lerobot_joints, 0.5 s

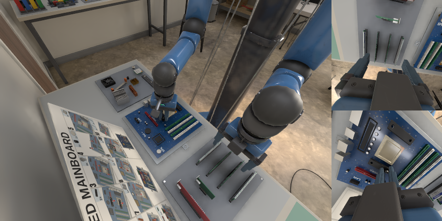R joints -29 8 87 0 -95 165, 438 -20 38, 0 0 -100, -69 73 0, 15. L joints 8 -3 116 0 -113 -8, 399 262 126, 0 0 -100, 0 -100 0, 94. Torso joints 786. Base. Camera 675 271 556, -40 -47 -78, -78 62 3
{"right_j1.pos": -28.6, "right_j2.pos": 8.3, "right_j3.pos": 86.7, "right_j4.pos": 0.2, "right_j5.pos": -95.2, "right_j6.pos": 165.3, "right_grip.pos": 15, "left_j1.pos": 8.2, "left_j2.pos": -3.4, "left_j3.pos": 116.3, "left_j4.pos": 0.0, "left_j5.pos": -112.9, "left_j6.pos": -8.2, "left_grip.pos": 100, "t1.pos": 786.3, "forward.pos": 0.0, "left.pos": 0.0, "turn_left.pos": 0.0}

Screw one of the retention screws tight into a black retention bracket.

{"right_j1.pos": -28.6, "right_j2.pos": 8.2, "right_j3.pos": 86.7, "right_j4.pos": 0.2, "right_j5.pos": -94.9, "right_j6.pos": 107.8, "right_grip.pos": 15, "left_j1.pos": 8.2, "left_j2.pos": -3.4, "left_j3.pos": 116.3, "left_j4.pos": 0.0, "left_j5.pos": -112.9, "left_j6.pos": -8.2, "left_grip.pos": 100, "t1.pos": 786.3, "forward.pos": -0.1, "left.pos": 0.0, "turn_left.pos": 0.0}
